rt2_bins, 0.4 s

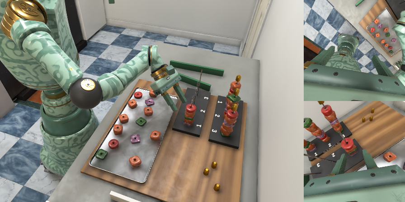R 547 -396 936, 43 -56 -71, -80 -60 -1, 48. L 343 -66 1237, 0 0 -100, 0 -100 0, 110. Base. Camera 340 -984 1539, 12 71 -69, 98 -17 0

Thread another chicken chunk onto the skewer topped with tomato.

0 85 107 111 128 127 183 145 128 128 128 128 128 128 0 128 128 128
